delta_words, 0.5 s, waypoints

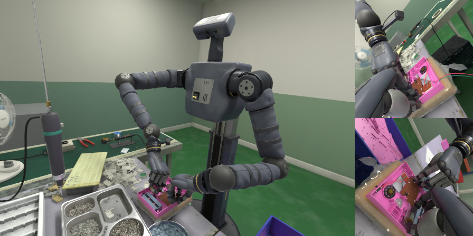R -64 440 550, -29 93 -22, 72 6 -69, 10, tips 15 31 124, 15 67 125, 6 45 63, -10 43 56, -22 42 51. L 30 442 501, -28 96 7, 67 25 -70, 0, tips 15 -38 125, 21 -51 126, 4 -52 126, -13 -47 121, -28 -49 109. Camera 497, 2 26 97, 100 -6 0

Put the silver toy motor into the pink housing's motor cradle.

R right 2 up 2 near 2 open 2t500499500i500502500m500499500r500500500l501499500 L right 0t501490497i500503499m500503499r500499501l500500500
